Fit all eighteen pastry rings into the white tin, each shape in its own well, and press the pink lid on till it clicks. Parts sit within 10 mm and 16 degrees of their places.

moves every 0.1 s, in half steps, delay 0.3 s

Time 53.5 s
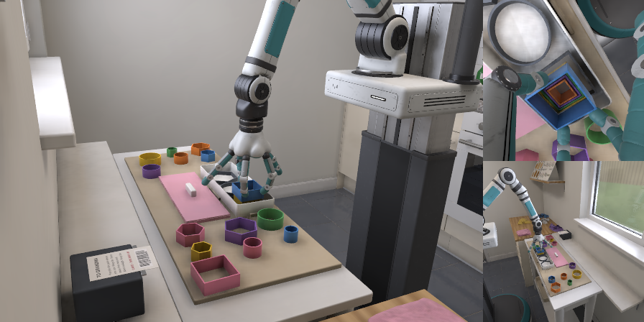C520 R504606500499600501541501409069t500458647i607465634m525535647r475535647l393465634e543452525

R499512504
R499510504
R502508502
hold
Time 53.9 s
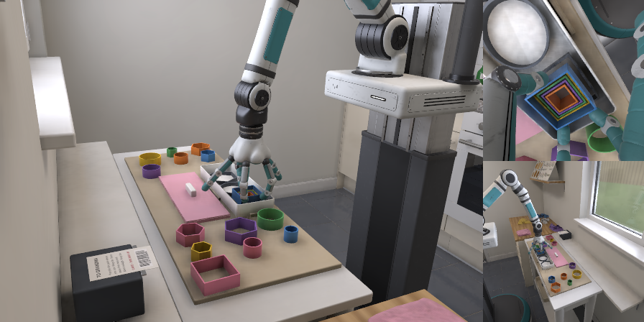C520 R504610500499600501541501409069t500458647i607465634m525535647r475535647l393465634e540455523

hold
R500498502
hold
Ri500500501m500499500
Rt500501500r500499500
Rt500499500i499500500m500501500r500501500
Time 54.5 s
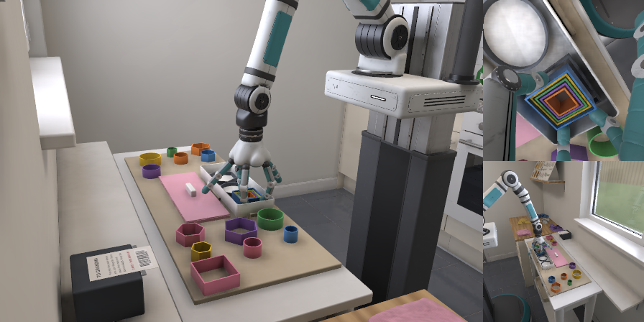C520 R504612500499600501541501409069t500458647i607465634m525535647r475535647l393465634e539456523

Ri502499498r499501500
Rt500499500i501500499m501501500r499501500
Rt500499500r499501500
Rt500497500i501500499m502502500r498503500
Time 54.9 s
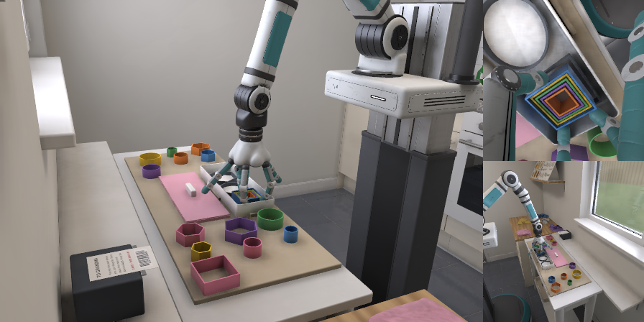C520 R504612500499600501541501409071t500457647i606465635m525535647r475536647l393465634e539456523

Rt500496500i503499498r498502500l499500499
Ri506498495l497499497
hold
R502494502m501502500
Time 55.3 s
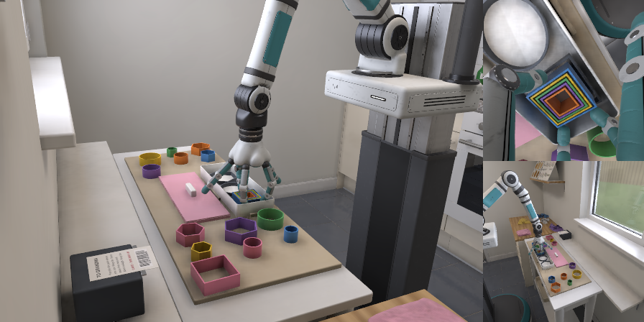C520 R504612500499600501541501409075t500455647i605466636m526537647r473537647l393465634e539456523

R500472498
R498450490500496500500m501501500l499499499
R493450456500480500500t500500499i501500499l498499499
R488462421500460498500l498499498
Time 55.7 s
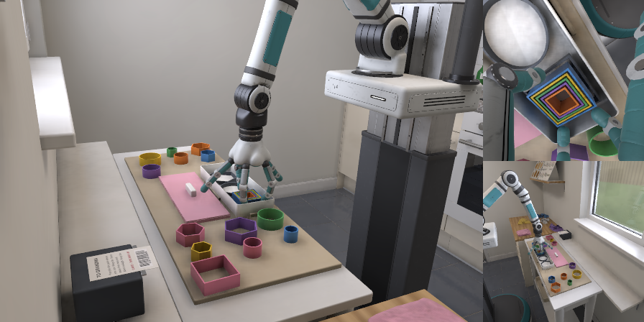C520 R504611500499600501541501409078t500452647i611464631m527538647r472538647l390464632e540456523

R483480398500446498500i501500499l499500499
R482494396500438500500l499500499
R483500400498436500500l496499496
R485498404498434500500i501500499l496499496
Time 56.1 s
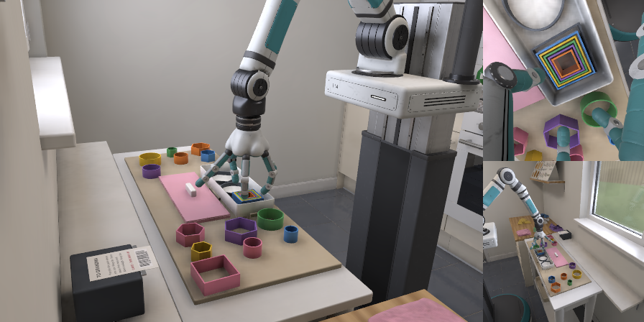C520 R501602488499600501559501419079t500452646i612464630m528538647r472538647l389464631e545452521

R484496406498434500500
R484496406500434500500
R484498406500434500500l498499498
R485498404498434500500
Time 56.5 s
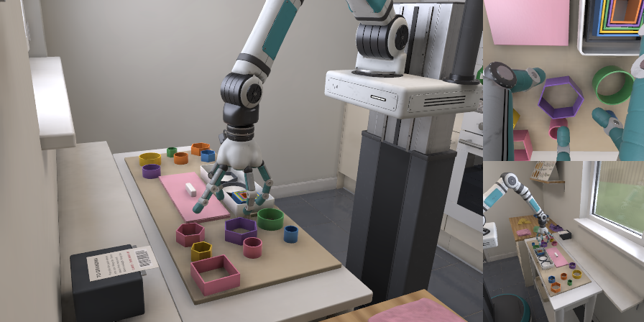C520 R497602466499600501590501456079t500452646i612464629m528538647r472538647l389464631e545459512

R483498402498434500500l497499497
R481498400498436500500
R483500402498444500500
R486504411498454500500
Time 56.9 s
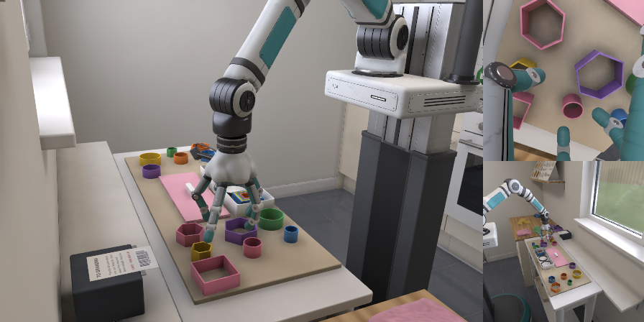C520 R494602447500600501600500499079t500452646i613464629m528538647r472538647l389464631e544469502

R490512434498472500500
R494516461498486500500
R497510483
R501502496
